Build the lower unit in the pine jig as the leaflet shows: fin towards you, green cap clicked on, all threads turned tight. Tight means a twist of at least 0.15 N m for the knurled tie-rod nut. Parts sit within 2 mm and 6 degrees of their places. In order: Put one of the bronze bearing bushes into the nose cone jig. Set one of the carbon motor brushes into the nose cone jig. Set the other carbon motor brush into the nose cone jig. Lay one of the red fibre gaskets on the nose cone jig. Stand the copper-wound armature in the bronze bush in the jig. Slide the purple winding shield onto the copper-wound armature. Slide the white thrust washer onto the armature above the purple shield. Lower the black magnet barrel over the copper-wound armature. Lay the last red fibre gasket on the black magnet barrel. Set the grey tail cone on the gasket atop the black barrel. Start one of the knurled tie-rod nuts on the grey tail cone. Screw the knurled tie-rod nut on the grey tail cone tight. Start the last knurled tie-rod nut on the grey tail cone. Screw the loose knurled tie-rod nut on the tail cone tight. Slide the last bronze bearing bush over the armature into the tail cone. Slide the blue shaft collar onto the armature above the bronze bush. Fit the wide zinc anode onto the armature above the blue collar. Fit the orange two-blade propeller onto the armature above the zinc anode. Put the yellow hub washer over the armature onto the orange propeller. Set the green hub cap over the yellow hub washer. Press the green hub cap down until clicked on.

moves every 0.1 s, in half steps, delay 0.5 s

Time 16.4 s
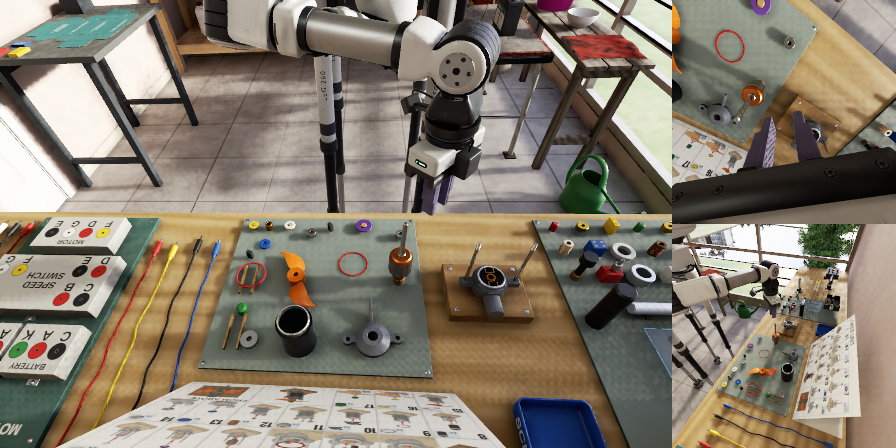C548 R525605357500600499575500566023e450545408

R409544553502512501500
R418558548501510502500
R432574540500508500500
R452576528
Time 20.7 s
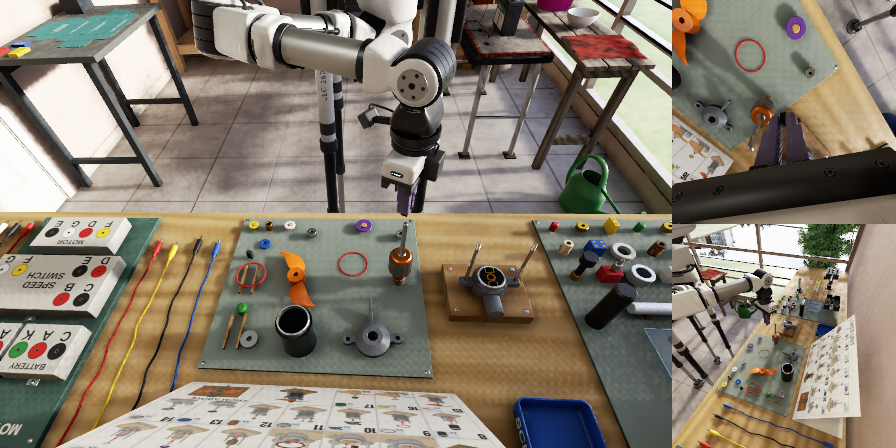C548 R524607356499600501544500590007e450550406

R570512455500468500500
R554550464499478498500
R538584474
R521602486
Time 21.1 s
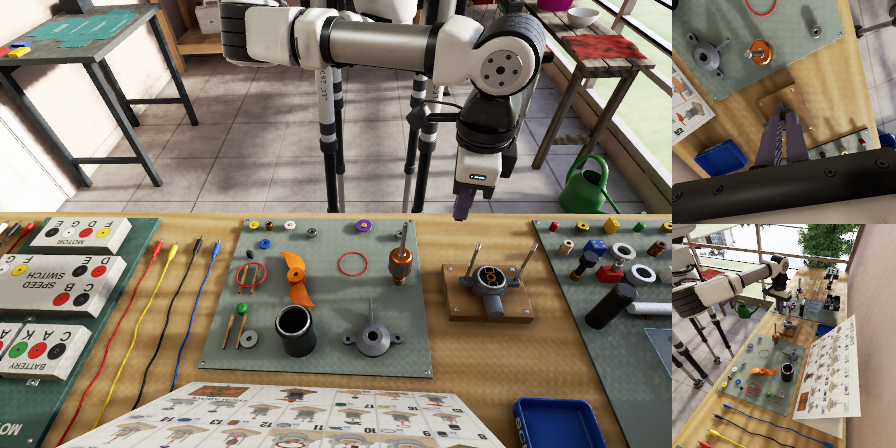C548 R542598344499600500521500598007e467547391

R507604494
R500584500
R498558501
R500530500
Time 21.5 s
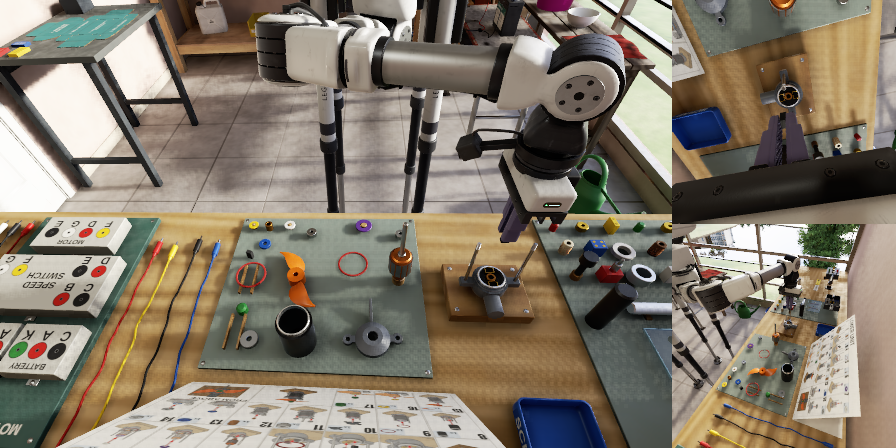C548 R554608336499600501505499600007e478553382

hold
hold
hold
hold
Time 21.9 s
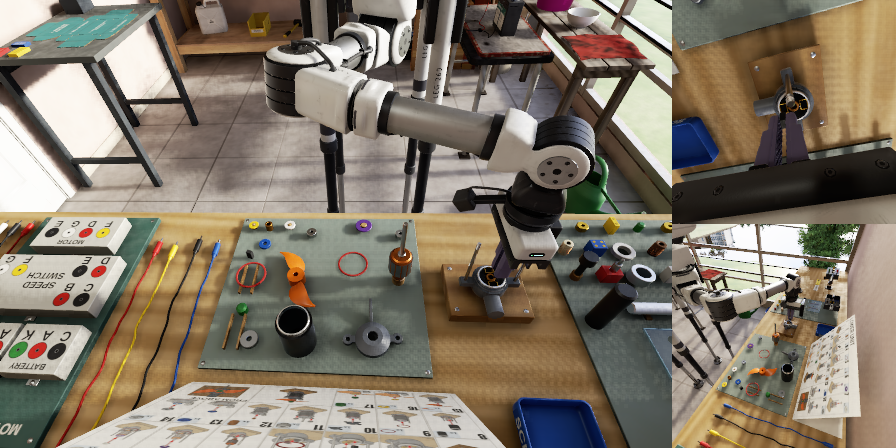C548 R555626335500600500505500600007e478562380

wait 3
R502502499
R502506499
R500510500
R498512501
R500512500
R500510500
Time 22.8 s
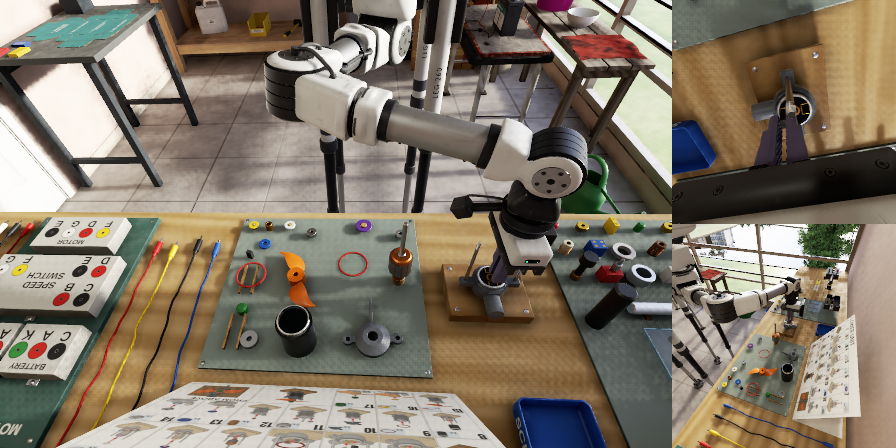C548 R555627336500600500505500600007e478562380

R500510500
R500500500
hold
hold
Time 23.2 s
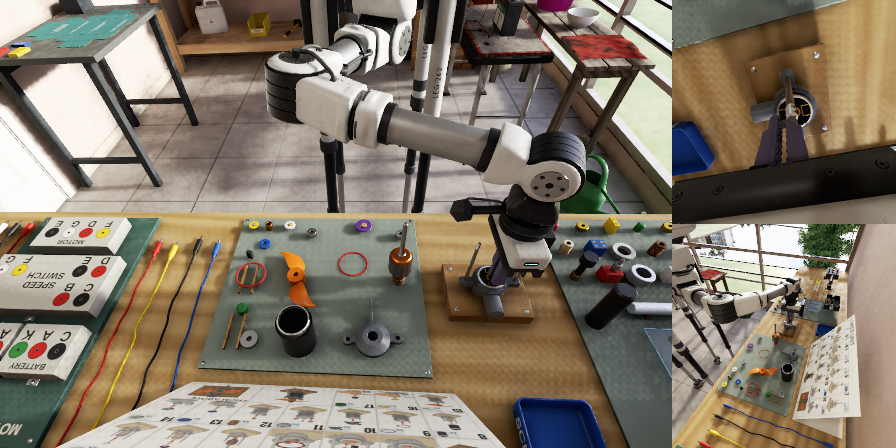C548 R556629336500600500505500600007e478564380

hold
hold
hold
hold
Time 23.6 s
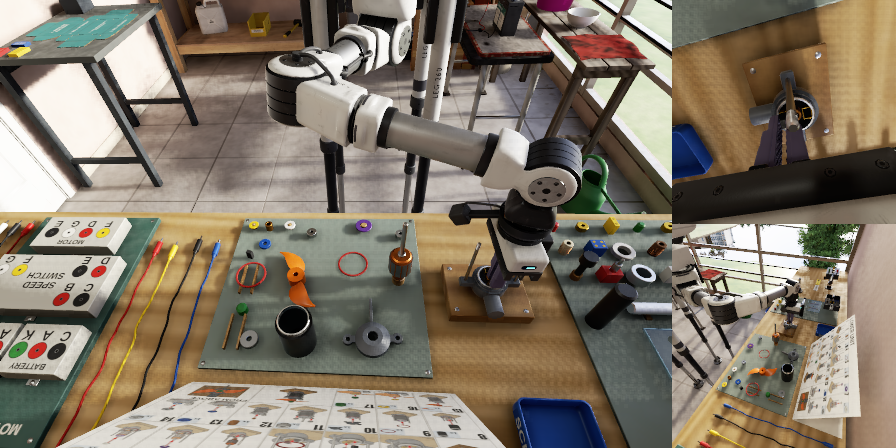C548 R556630335500600500505500600007e478564380

R502504499
R502506499
R500508500
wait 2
R502508499
hold
R500506500
R498506501
R501506502
R502502501
R504502501
R502504499
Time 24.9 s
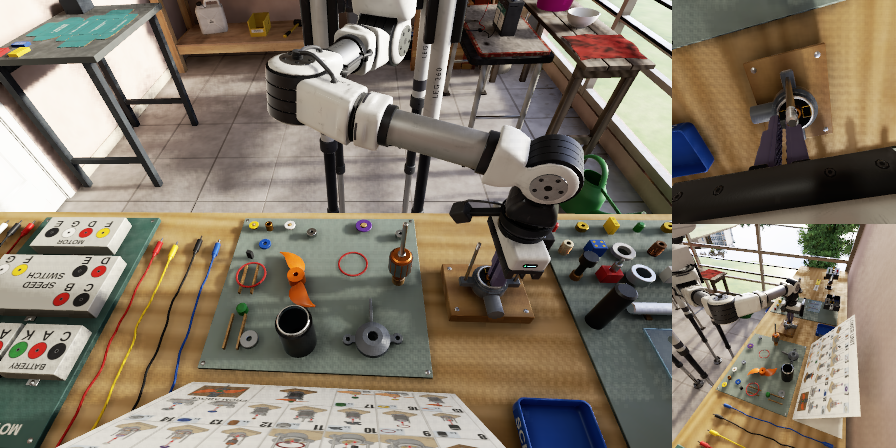C548 R556629335500600500505500600007e478564380

R502506499500500500500
R502506499
R500504500498500501500
R500506500
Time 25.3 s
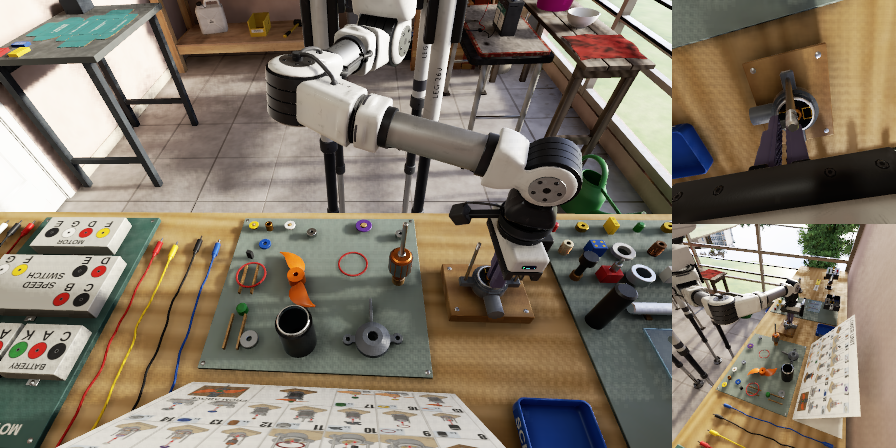C548 R556630335500600500505500600007e478564380

hold
R500508500
hold
hold
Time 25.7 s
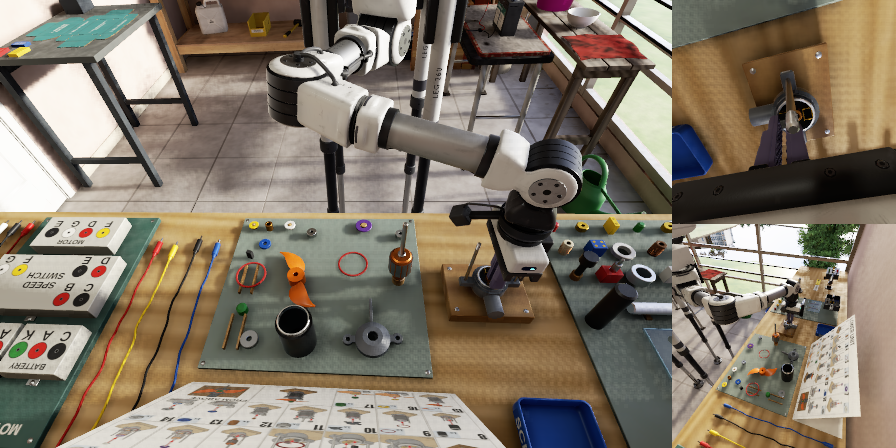C548 R556631335499600499505501600007e478564380

R500506500
hold
R500502500
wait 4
R500502500500500500508
hold
hold
hold
R499488498
R500464500
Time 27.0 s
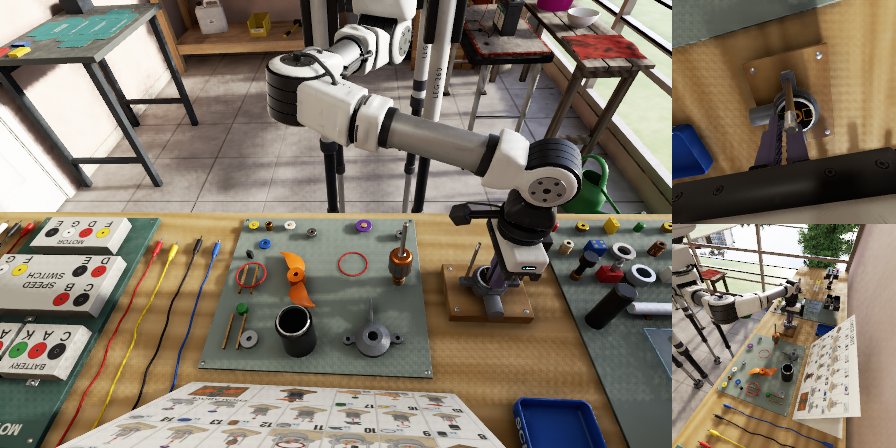C548 R556631335499600499505501600007e478564380

R500436500
R500412500
R496398501
R487394504
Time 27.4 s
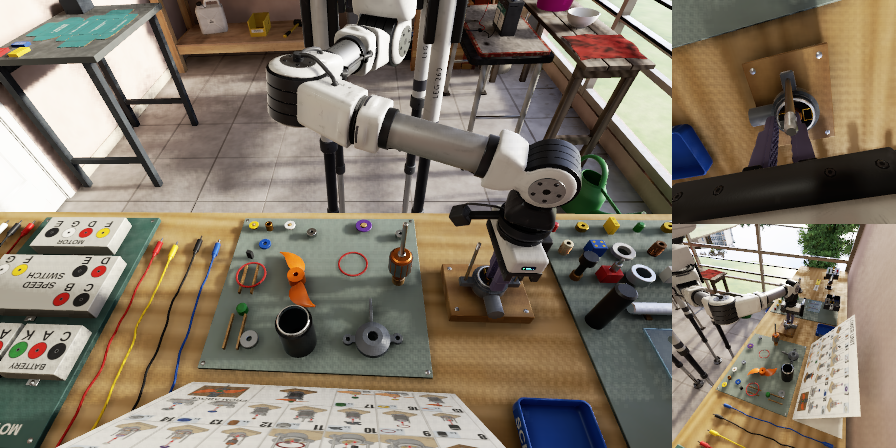C548 R556630335499600499505501600015e478564380

R471402508500496500500
R448422513500486500500
R426450519500478500513
R409478522502470499500
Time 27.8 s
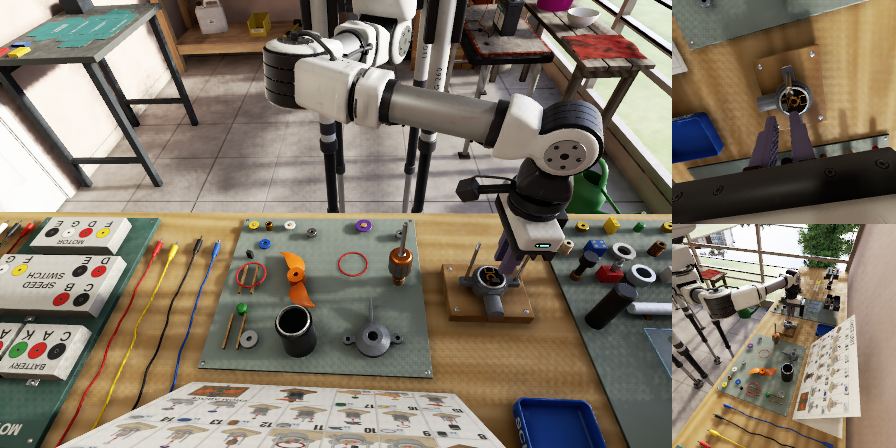C548 R555613335499600499505501600015e478555381

R399500525502468499500
R395514526501468502500
R395520526501470502500
R395520526500470500500
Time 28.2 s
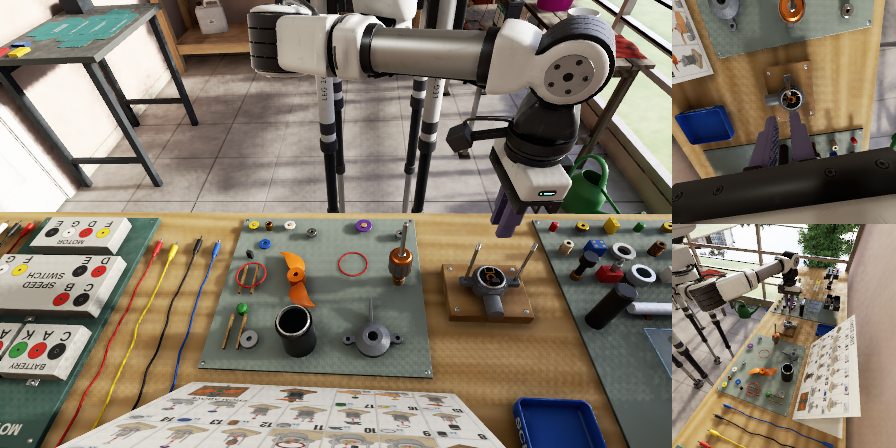C548 R545596338499600499496501600015e471548388

R395520526502470499500
R395522526502470501500
R395522526501470502500
R395520526501470502500
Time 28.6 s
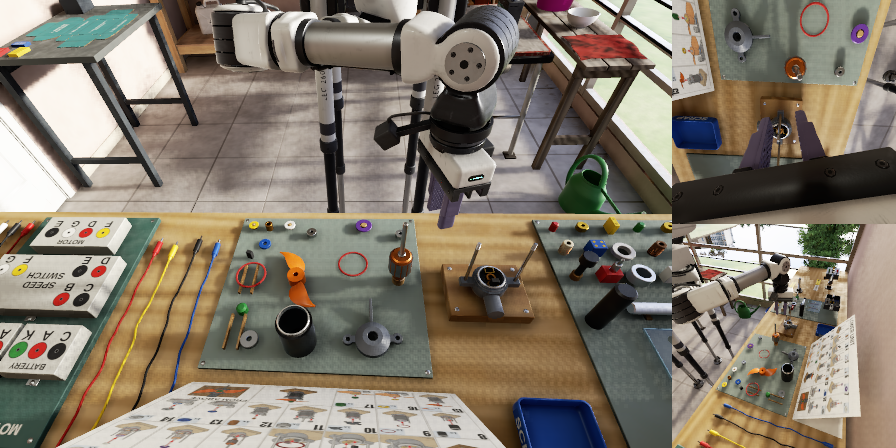C548 R523598344500600499473501596028e454552400

R395520524501470502500
R395520524501470502500e466500576
R395522526500470500500e471494579
R395520526500470500500
